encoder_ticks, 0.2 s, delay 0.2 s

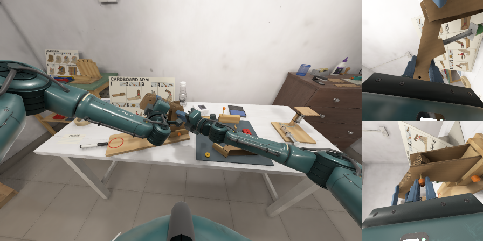R joints 60 35 -77 99 -12 -17 -26, 588 9 182, 71 70 -10, 10 -24 -97, 14. L joints 106 19 -126 109 8 -94 -1, 591 111 251, 98 20 -1, -12 56 -82, 31. Torso joints 325. Base. Head 0 38. Camera 116 0 515, 79 0 -62, 0 -100 0
2727,2445,1167,3171,1908,1852,1754,14,3249,2269,611,3294,2140,978,2038,31,325,0,0,2048,2048,2481

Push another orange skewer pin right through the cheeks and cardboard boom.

2741,2433,1162,3151,1918,1850,1754,0,3250,2271,605,3304,2124,980,2043,0,325,0,0,2048,2049,2481
